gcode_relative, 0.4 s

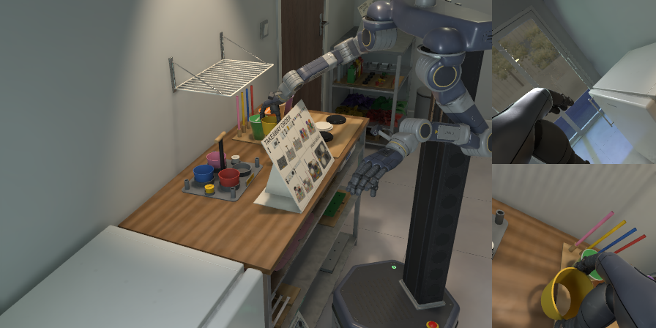R 441 -445 145, 0 0 -100, 57 -82 0, 72, tips 15 5 125, 23 93 126, 6 91 125, -10 42 56, -22 41 51. L 360 388 287, 43 25 -87, -75 -43 -50, 96, tips 15 12 123, 21 -106 124, 4 -106 125, -13 -107 122, -28 -104 102. Base. Camera 828 1459 1009, -12 -87 -48, -99 16 -5

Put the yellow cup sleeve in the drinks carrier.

T1 G91 G1 X56.5 Y62.0 Z-10.1 A0.2 B0.0 C16.4 S57.5
T2 G91 G1 X0.4 Y0.2 Z-0.2
